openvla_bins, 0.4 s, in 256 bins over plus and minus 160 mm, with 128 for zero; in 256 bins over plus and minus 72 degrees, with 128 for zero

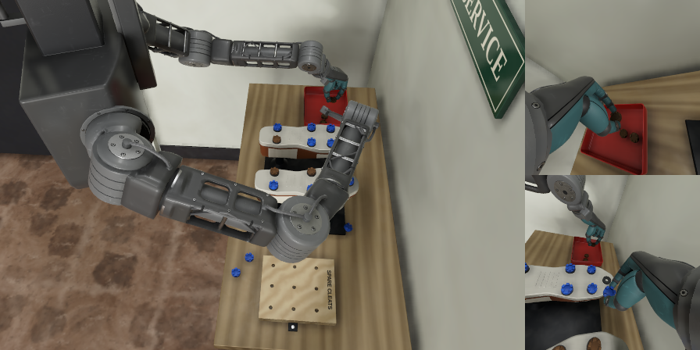R 232 -107 1203, -18 52 84, 53 -67 53, 10, tips 15 29 124, 15 63 125, 7 45 63, -10 43 55. L 242 -264 1441, 0 61 79, -87 39 -30, 10, tips 14 -30 124, 18 -64 125, 6 -45 63, -10 -43 55. Base. Camera 1107, -1 -62 -79

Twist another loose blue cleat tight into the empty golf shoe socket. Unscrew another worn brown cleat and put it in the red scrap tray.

153 102 155 128 110 107 0 128 128 128 128 128 128 128 128 128 128 128 128 125 120 186 128 135 137 0 129 128 127 128 128 128 128 128 128 128 128 128 128 128 128
